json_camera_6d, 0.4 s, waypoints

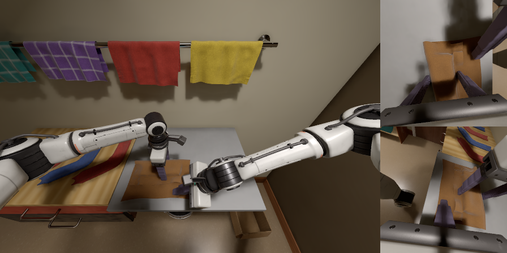R -53 255 494, -58 51 64, -1 -79 62, 0. L -112 185 572, -1 75 67, 1 67 -75, 88. Base. Head 0 42. Camera 1298, 0 -74 -67
{"right": {"position": [-0.053, 0.255, 0.494], "rotation": [-0.816, -0.352, -0.457, -0.006, -0.787, 0.617], "gripper": 0.000}, "left": {"position": [-0.112, 0.185, 0.572], "rotation": [1.000, -0.004, 0.015, 0.014, 0.667, -0.745], "gripper": 0.088}, "base": [0.000, 0.000, 0.000], "head": [0.002, 0.733]}

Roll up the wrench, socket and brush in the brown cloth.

{"right": {"position": [-0.053, 0.255, 0.494], "rotation": [-0.819, -0.351, -0.454, -0.005, -0.786, 0.618], "gripper": 0.000}, "left": {"position": [-0.112, 0.185, 0.573], "rotation": [1.000, -0.011, 0.005, 0.011, 0.674, -0.739], "gripper": 0.088}, "base": [0.000, 0.000, 0.000], "head": [-0.009, 0.730]}
